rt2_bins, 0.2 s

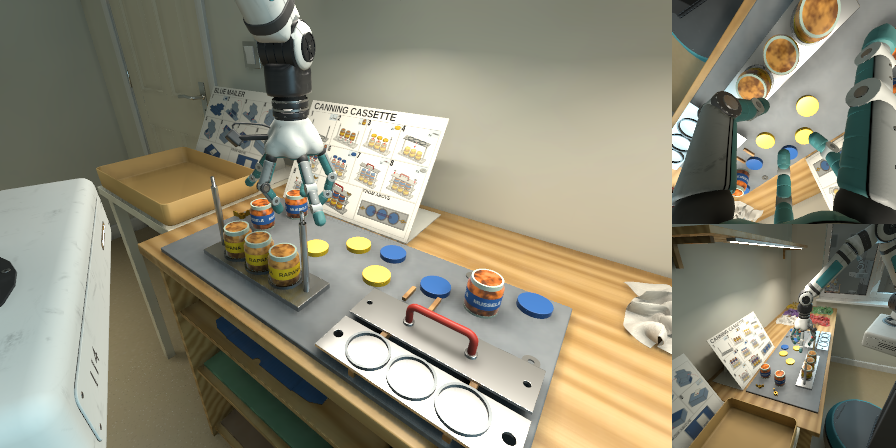R 448 293 986, 1 0 -100, 98 21 1, 67, tips 0 -41 147, 110 -35 132, 25 34 147, -24 33 147, -111 -36 131. Base. Camera 227 -247 1252, 43 76 -48, 87 -49 -1

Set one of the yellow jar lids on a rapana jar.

0 148 143 98 128 128 116 148 128 128 128 128 128 128 128 128 128 128 128 128 128 128 128 128 128 128
